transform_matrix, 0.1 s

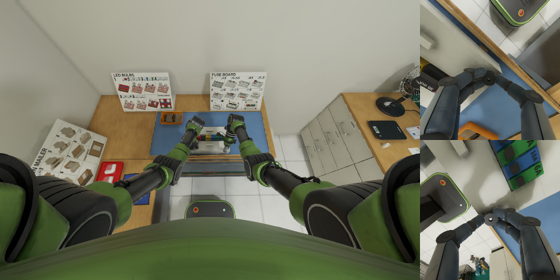R 521 -118 92, 1 -1 -100, 91 -42 2, 14, tips 0 -17 144, 12 14 145, -12 15 146. L 519 126 92, 1 -1 -100, -60 80 -1, 14, tips 0 17 144, 12 -15 146, -12 -15 145. Base. Head 0 63. Camera 99 0 1027, 45 0 -89, 0 -100 0
right matrix: 0.420 0.907 0.015 0.521 0.907 -0.420 -0.008 -0.118 -0.001 0.017 -1.000 0.092; gripper: 0.014; thumb: 0.000 -0.017 0.144; index: 0.012 0.014 0.145; middle: -0.012 0.015 0.146
left matrix: -0.800 -0.600 0.006 0.519 -0.600 0.800 -0.014 0.126 0.004 -0.015 -1.000 0.092; gripper: 0.014; thumb: 0.000 0.017 0.144; index: 0.012 -0.015 0.146; middle: -0.012 -0.015 0.145
base: 0.000 0.000 0.000
head: 0.001 1.098

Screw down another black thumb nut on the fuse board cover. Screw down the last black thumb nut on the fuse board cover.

right matrix: 0.894 0.449 0.005 0.521 0.449 -0.894 -0.002 -0.117 0.004 0.004 -1.000 0.094; gripper: 0.000; thumb: 0.000 0.002 0.136; index: 0.012 0.001 0.140; middle: -0.012 0.001 0.140
left matrix: -1.000 0.024 0.000 0.521 0.024 1.000 0.002 0.128 0.000 0.002 -1.000 0.094; gripper: 0.000; thumb: 0.000 0.000 0.137; index: 0.012 -0.002 0.140; middle: -0.012 -0.003 0.141
base: 0.000 0.000 -0.001
head: 0.002 1.097
